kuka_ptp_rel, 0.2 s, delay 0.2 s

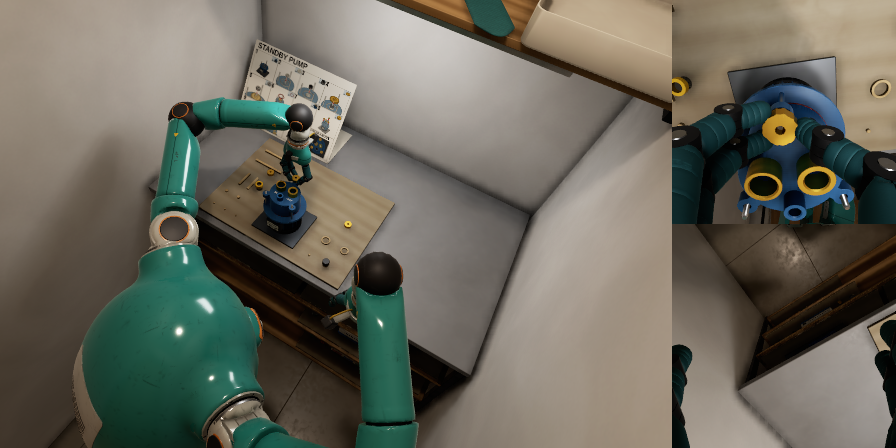R joints -5 140 77 104 -39 104 154, 325 -181 358, 0 0 -100, 0 100 0, 126, tips 0 -75 146, 12 74 147, -12 74 147. L joints 108 94 -66 105 -73 99 -33, 466 356 184, 0 0 -100, 32 -95 0, 14, tips 0 15 145, 12 -17 146, -12 -14 147. Torso joints 400. Base. Camera 72 -377 1145, 36 45 -82, 87 -49 11

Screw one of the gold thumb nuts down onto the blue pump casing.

L: PTP_REL {A1 -0.59, A2 0.05, A3 0.62, A4 -0.07, A5 0.00, A6 0.31, A7 -25.82}
L: GRIP(0.2)
